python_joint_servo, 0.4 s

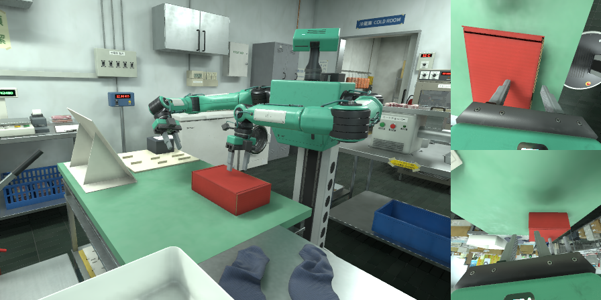R joints 68 69 -66 99 -61 65 -69, 596 -315 148, 16 70 -70, -98 6 -16, 36. L joints 89 11 -93 106 80 -86 -5, 485 -70 94, 13 -3 -99, -97 19 -14, 66. Torso joints 617. Base. Camera 1260 537 427, -73 -63 -26, -66 75 4
right.servo_j([1.184, 1.199, -1.158, 1.728, -1.068, 1.133, -1.205])
right.gripper.move(0.036)
left.servo_j([1.555, 0.195, -1.620, 1.856, 1.400, -1.508, -0.094])
left.gripper.move(0.066)
torso.move(0.617)
base.move(0.000, 0.000, 0.000)

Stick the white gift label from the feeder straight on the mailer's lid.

right.servo_j([1.184, 1.459, -1.164, 1.832, -1.151, 1.092, -1.283])
left.servo_j([1.590, 0.327, -1.567, 1.737, 1.515, -1.543, -0.354])
left.gripper.move(0.020)
